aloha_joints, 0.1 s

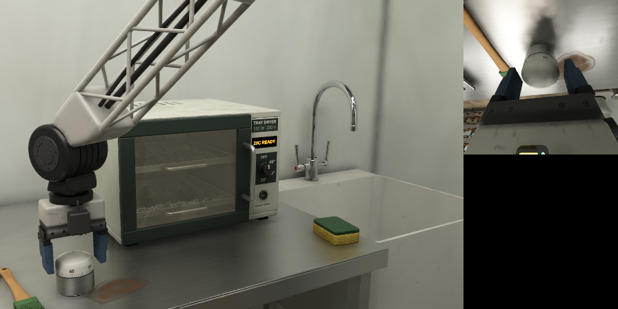R joints -30 11 20 101 0 48 29, 691 392 956, 0 0 -100, 3 -100 0, 75. Camera -115 580 1299, 83 -52 -20, -52 -85 1
[-0.528, 0.185, 0.349, 1.760, 0.002, 0.846, 0.501, 0.80]

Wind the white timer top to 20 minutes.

[-0.528, 0.184, 0.349, 1.761, 0.002, 0.846, 0.501, 0.61]
